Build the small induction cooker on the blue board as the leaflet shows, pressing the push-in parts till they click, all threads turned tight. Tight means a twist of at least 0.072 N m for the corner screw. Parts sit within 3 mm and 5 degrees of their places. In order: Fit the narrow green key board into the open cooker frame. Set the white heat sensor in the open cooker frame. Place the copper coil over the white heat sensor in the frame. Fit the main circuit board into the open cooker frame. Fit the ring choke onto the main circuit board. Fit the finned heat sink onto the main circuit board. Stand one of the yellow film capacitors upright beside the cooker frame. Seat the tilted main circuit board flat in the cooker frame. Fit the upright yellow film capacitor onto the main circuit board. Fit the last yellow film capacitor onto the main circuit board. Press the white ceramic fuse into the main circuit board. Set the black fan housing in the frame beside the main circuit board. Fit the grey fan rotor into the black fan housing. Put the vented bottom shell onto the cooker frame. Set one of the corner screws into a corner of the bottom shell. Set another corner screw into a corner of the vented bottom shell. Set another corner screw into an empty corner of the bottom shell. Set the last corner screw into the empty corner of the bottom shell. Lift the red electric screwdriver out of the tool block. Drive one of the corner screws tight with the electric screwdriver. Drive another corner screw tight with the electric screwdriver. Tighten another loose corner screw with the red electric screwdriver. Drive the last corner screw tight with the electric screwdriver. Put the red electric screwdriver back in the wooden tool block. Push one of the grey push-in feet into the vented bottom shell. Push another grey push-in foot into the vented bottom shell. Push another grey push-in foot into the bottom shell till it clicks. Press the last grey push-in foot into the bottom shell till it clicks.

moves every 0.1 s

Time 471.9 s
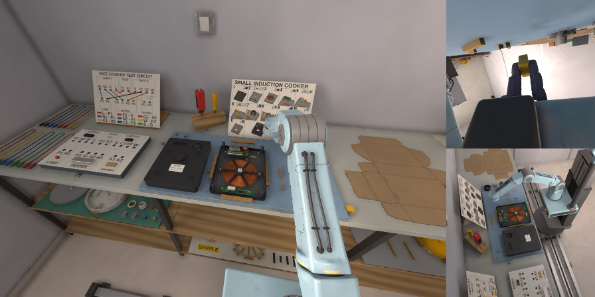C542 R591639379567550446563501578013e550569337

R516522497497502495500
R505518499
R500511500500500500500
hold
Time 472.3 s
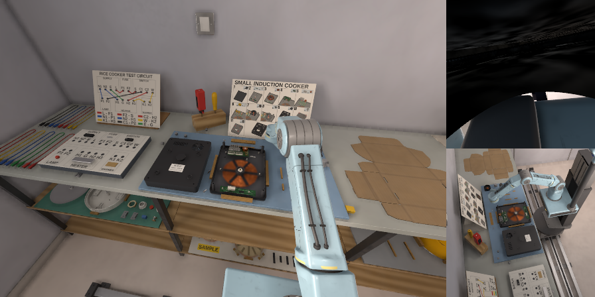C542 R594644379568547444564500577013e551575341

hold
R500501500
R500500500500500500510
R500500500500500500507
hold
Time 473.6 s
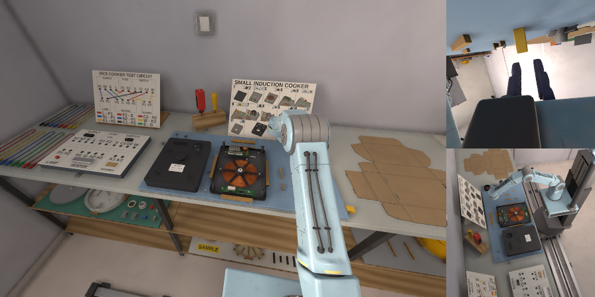C542 R594636378564555447563501577020e551568337

R499493500516500520500
R498497500520500525500
R497499500522501527500e541466466
R496501500523501528500
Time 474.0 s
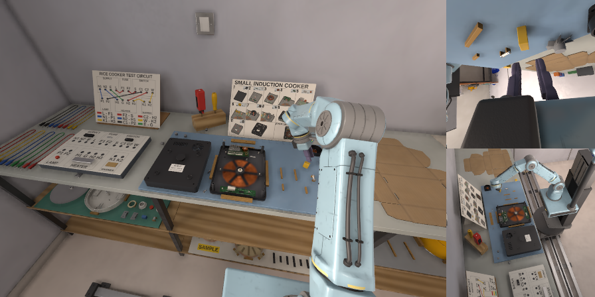C542 R593635379538587468563501577023e565555325

R497501500523500527500
R497501501523500527500
R497502501522501528500
R497502501521501527500
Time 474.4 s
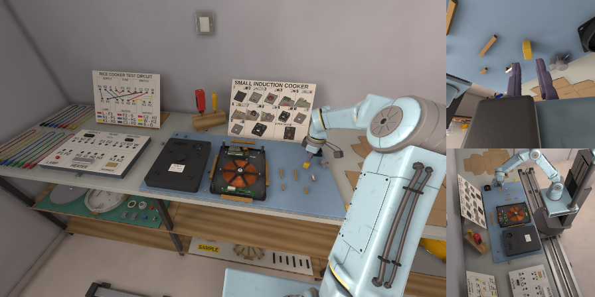C542 R591635379499600500563501577023e582546309

R498502501518500522500
R498503500514500516500
R499503500508501510500
hold
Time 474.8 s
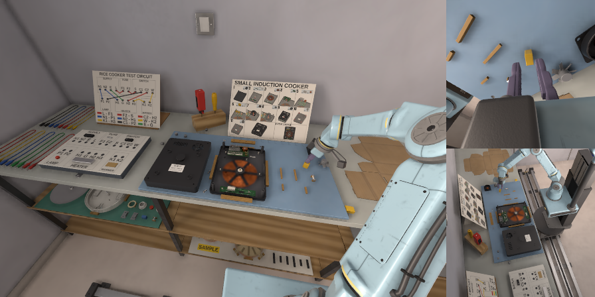C542 R591636379479596517564500577023e593545301

R500501500500500501500
hold
R500501501501500501500
R500503502507502507500
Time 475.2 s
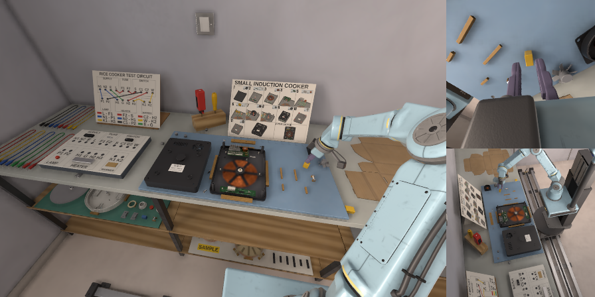C542 R591636379477596519564500577023e594546300

R501506503512503514500
R503512503515504518500
R502518503515504517500
R501518501510503510500
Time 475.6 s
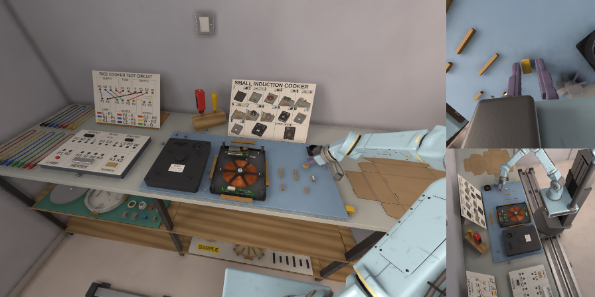C542 R592642380458582539568500573023e610553294

R500515501504501504477
R500509501
R503504501
hold
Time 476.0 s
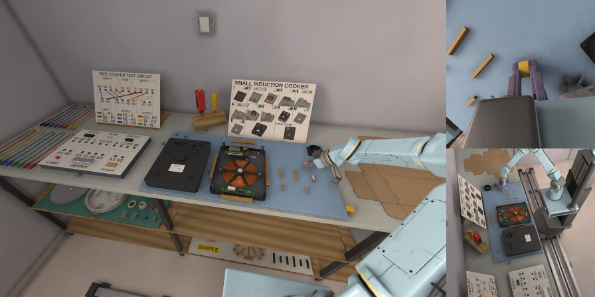C542 R592645381457581540568500573013e615557294

hold
hold
R500495500496500496500
R500491499492500491500
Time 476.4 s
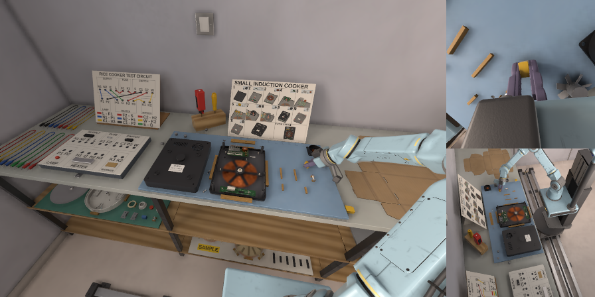C542 R592644381460584537568500573013e613556294

R499491498487500485500
R500495496482500481500
R500497497480500479500e451488526
R501499496480500477500
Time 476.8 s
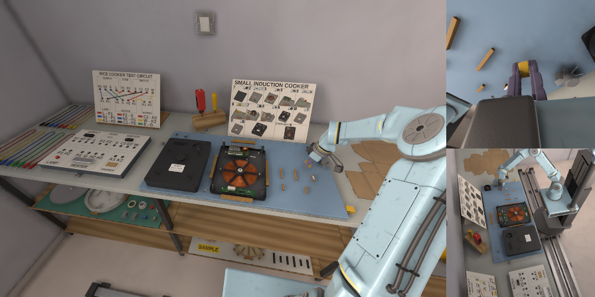C542 R592642379486598513568500573013e593547304

R501500496478500476500
R499500496477500475500
R500501496476500474500
R500500496477500474500
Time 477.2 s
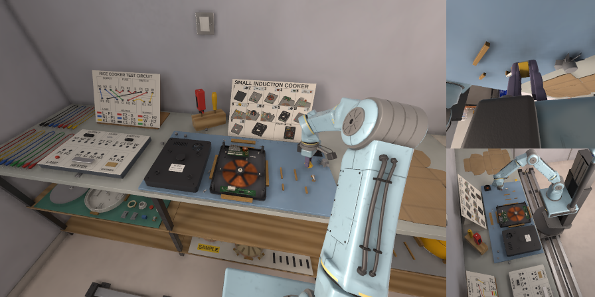C542 R592642377522595479569500573013e575550317

R500501496477500474500
R499503496477500475500
R499504497478500477500
R500505497481500480500
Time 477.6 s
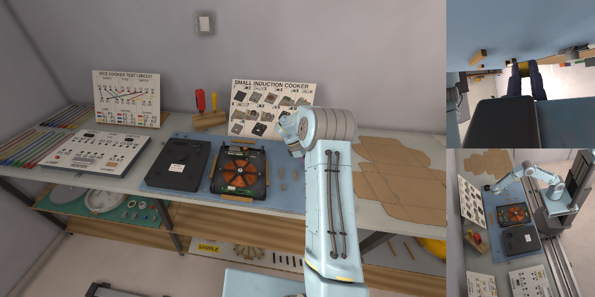C542 R592643376552571452569499573013e559561331

R500507498487500486500
R500510498492500492500
R500508499496500496500
hold
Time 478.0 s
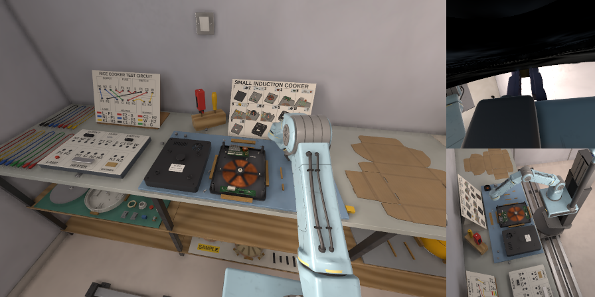C542 R592647375559559445569499573013e553569337

hold
R501500499500500500510
R500500500500500500507
R500500500
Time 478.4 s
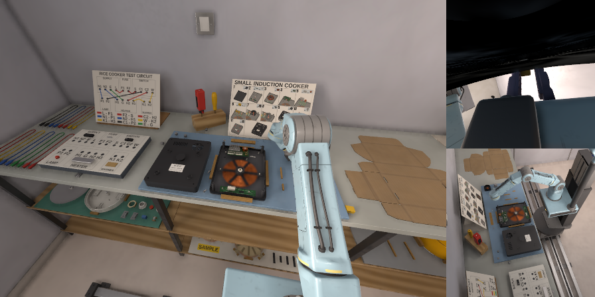C542 R592646375559559445569499573020e553569337

hold
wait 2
R499500499
R498490499
R499477500
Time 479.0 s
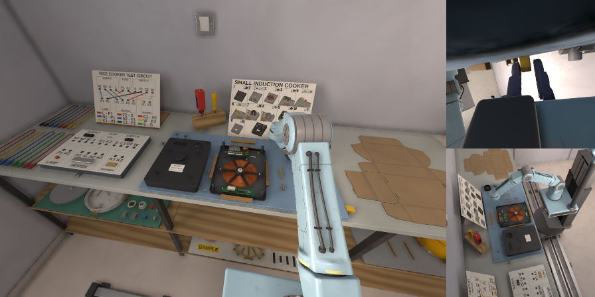C542 R592643375559559445569499573020e553568337

R500474500503500504500
R499482500508500509503
R499490499513500514500
R499496499518500519500
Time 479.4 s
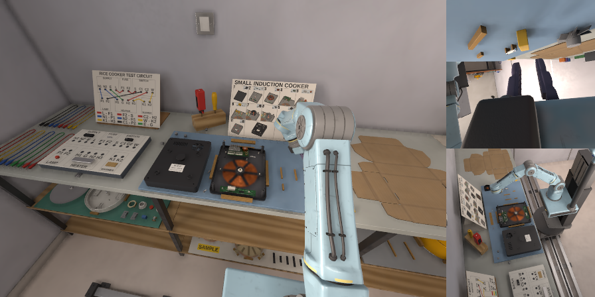C542 R591637375548575455569500573023e557559329

R499499499521500523500
R498501499521500523500
R497502500521500523500
R498502500521500523500
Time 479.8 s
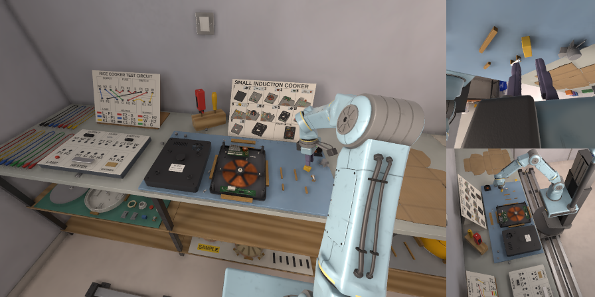C542 R590637375518597482568500573023e570547316

R499503500519500520500
R499505500514501515500e526492479
R499504500508501509500
hold
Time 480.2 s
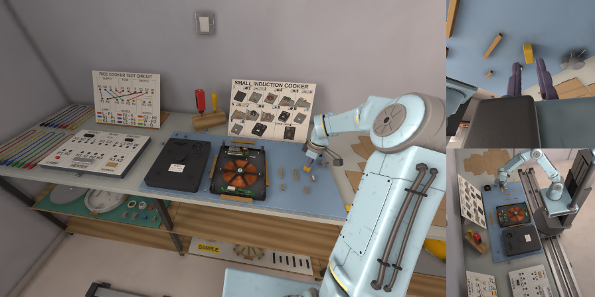C542 R590638374500600500569500573023e580543307

R499500500501500501500
hold
R500501500
R501507502
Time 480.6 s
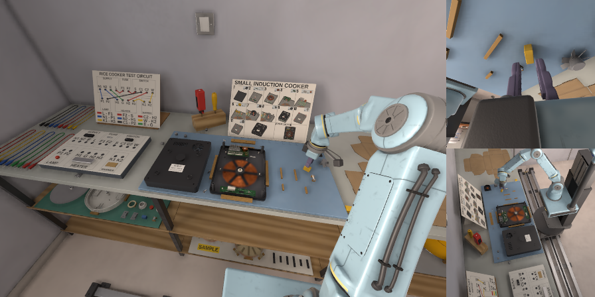C542 R590639375500600500569500573023e580543306

R503514504
R503517504
R502516502500500500477
R501510501
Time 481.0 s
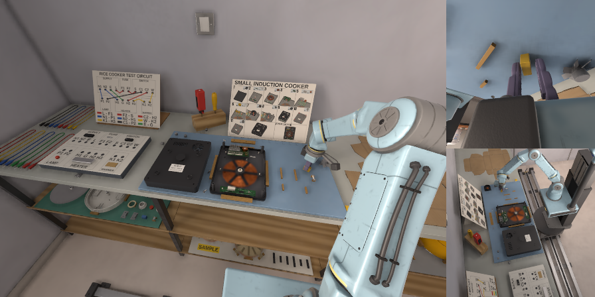C542 R591645376499600500569500573020e582546310

R501504502
hold
hold
R501500500
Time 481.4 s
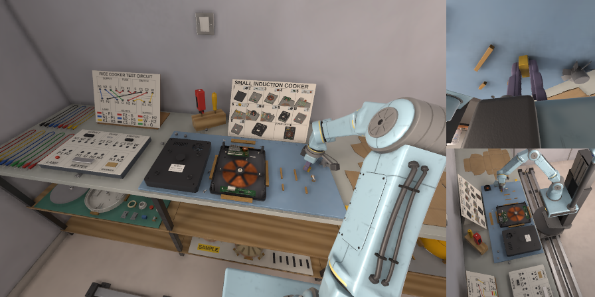C542 R591646376500600500569500573013e582547311

hold
hold
hold
R497485501500499500500
R490471502500498500500
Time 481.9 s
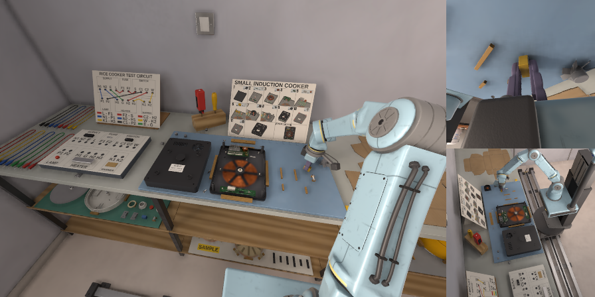C542 R591643376499600500568500573013e582546309

R470474506500494500500
R451487511500490500500
R441495513500488499500
R440498513500488500500
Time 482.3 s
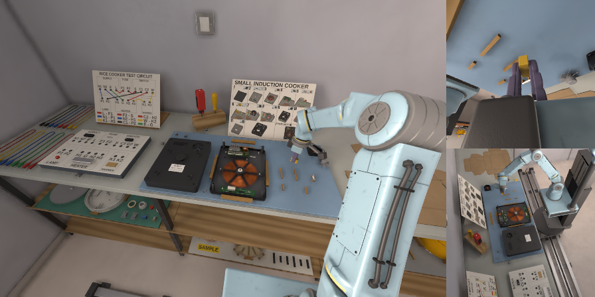C542 R573636380500600500558500581013e573543310

R438500513500488500500
R439500513500488500500
R438500513500488500500
R440500513500489500500
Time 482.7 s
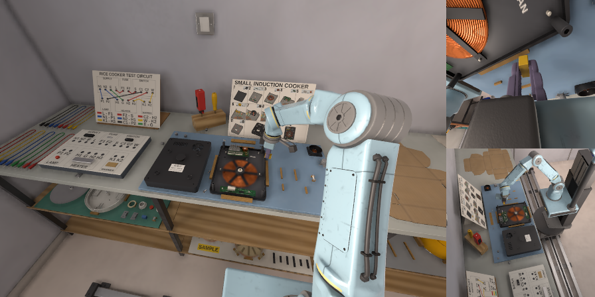C542 R545636386500600500542500591013e562546316

R439500513501489500500
R438500513501488500500
R439500513500488500500
R442501513500489500500
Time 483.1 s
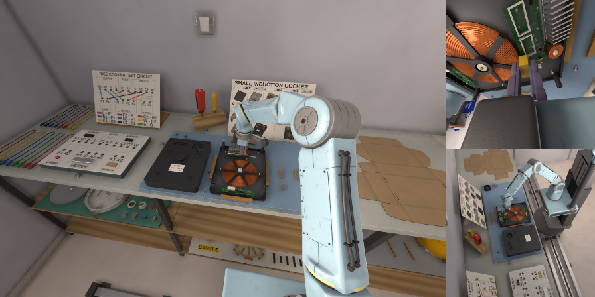C542 R518635392500600500525499597013e549552324

R456507510500491500500
R471512506500494500500
R487508503
hold
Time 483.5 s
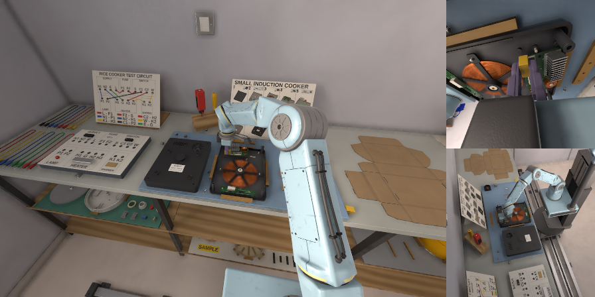C542 R504639395501600500516500599013e541558328

hold
hold
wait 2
R500500500
R500497500
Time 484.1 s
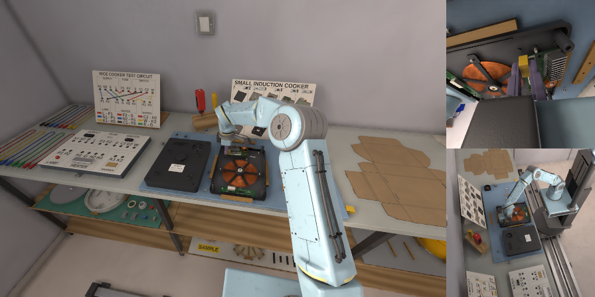C542 R504639395500600501516499599013e541558329

R500492500
R500489500
R501487500
R507483499
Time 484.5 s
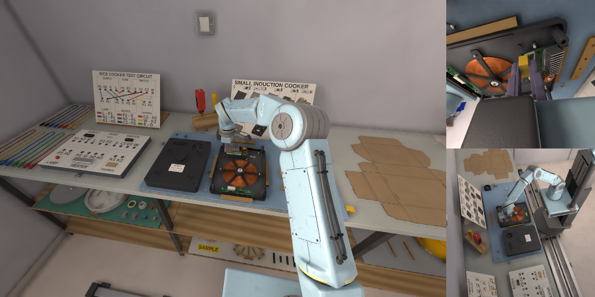C542 R504634395500600501516499599013e541556327

R517482499
R534488499
R550495498
R559499498
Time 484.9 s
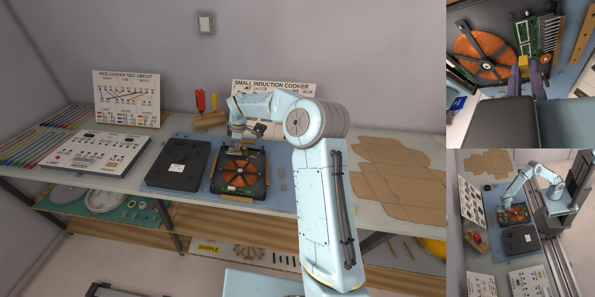C542 R518629394501600501516499599013e549551323

R562500498
R562501498
R563502498
R561507497
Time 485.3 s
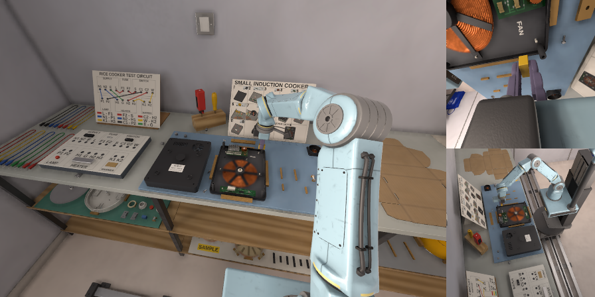C542 R546630393501600501516499599013e563548319

R555514498e531505497
R534527499e523511505
R515538500e512514511
R502533500500499500500e504511511
